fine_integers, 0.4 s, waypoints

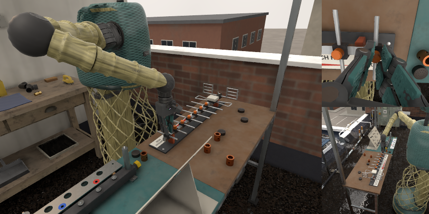R 498 -322 110, 0 0 -100, -42 -91 0, 14. Base. Camera 888 -1019 616, -46 77 -44, 87 49 -5
49843,-32176,10950,-30656,6807,8,1357,0,0,0

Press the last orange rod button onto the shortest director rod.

49843,-32176,9150,-30685,6585,-69,759,-2,1,6
